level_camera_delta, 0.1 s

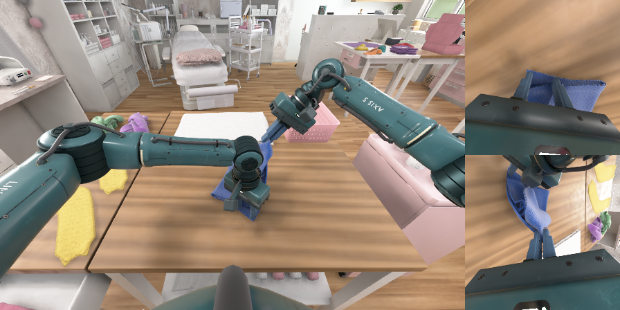R 98 303 430, -56 83 1, -83 -56 1, 5. L 38 459 306, 4 100 2, -77 2 64, 40. Base. Head 0 40. Camera 1279, 0 64 77, 100 0 0

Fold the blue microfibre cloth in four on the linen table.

R500500500500500500495 L500502500500500500501 B500500500
